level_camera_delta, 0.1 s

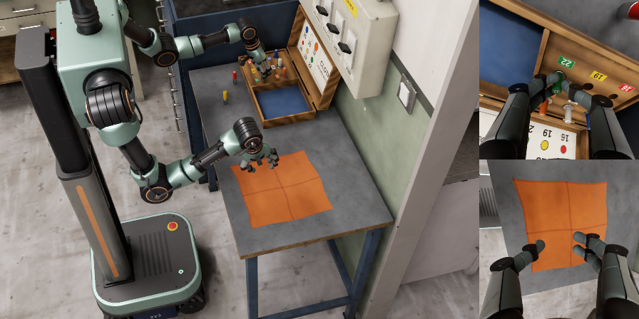R 31 1322 1098, 17 95 26, 94 -24 23, 43, tips 0 -31 145, 12 29 146, -12 29 146. L 52 1399 1649, 27 96 6, -54 10 84, 3, tips 0 11 145, 12 -8 146, -12 -10 146. Base. Camera 2267, -2 76 65, 100 3 0

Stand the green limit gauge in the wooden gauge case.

R500500500500500500501t500500500i500500500m500500500 L500501500500500500497t500496498i500504498m500504498 B500500500
